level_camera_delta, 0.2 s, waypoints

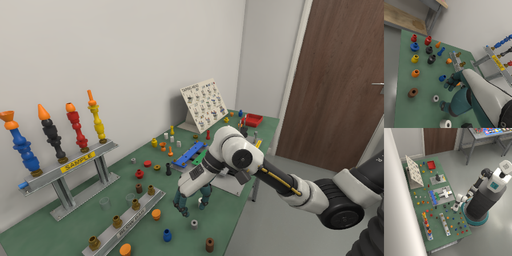R -1 430 343, 0 100 1, -95 0 -30, 32, tips 15 23 124, 24 70 125, 6 70 125, -10 40 66, -21 39 60. Base. Camera 510, -1 44 90, 100 1 0

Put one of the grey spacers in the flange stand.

R499501501500500500500t500500500i500500500m501500500r500501500l500500500 B499502502
